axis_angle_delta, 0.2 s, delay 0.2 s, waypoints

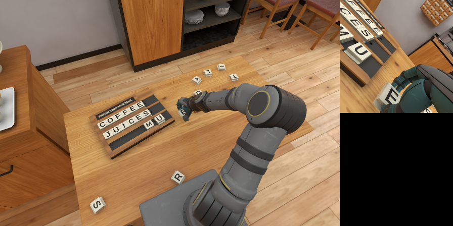R 480 -135 57, 0 0 -100, 99 13 0, 31, tips 13 16 105, 20 59 106, 6 59 106. Base. Camera 62 129 794, 50 -23 -84, -42 -91 0

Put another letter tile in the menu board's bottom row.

position: 2.9 5.5 -0.1; rotation: 0.22 -0.21 -0.95 0.6; gripper: 1.7; thumb: 0.1 1.7 -0.3; index: -0.1 -0.9 -0.2; middle: 0.0 -0.8 -0.2
base: 0.0 0.0 0.0
